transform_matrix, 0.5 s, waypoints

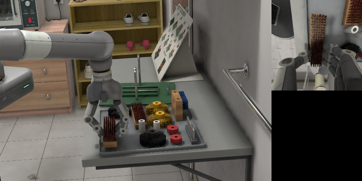R 514 33 61, 4 2 -100, 91 42 4, 32, tips 0 -29 175, 30 27 178, 0 27 178, -30 27 178. Camera 1124 -1166 690, -37 86 -35, 93 37 -5
matrix: -0.422 0.906 0.036 0.514 0.907 0.421 0.017 0.033 0.000 0.040 -0.999 0.061; gripper: 0.032; thumb: 0.000 -0.029 0.175; index: 0.030 0.027 0.178; middle: 0.000 0.027 0.178; ring: -0.030 0.027 0.178

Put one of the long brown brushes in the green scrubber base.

matrix: -0.243 0.970 0.028 0.510 0.970 0.242 0.020 0.048 0.012 0.032 -0.999 0.144; gripper: 0.017; thumb: 0.000 -0.002 0.165; index: 0.030 0.012 0.174; middle: 0.000 0.011 0.174; ring: -0.030 0.012 0.174
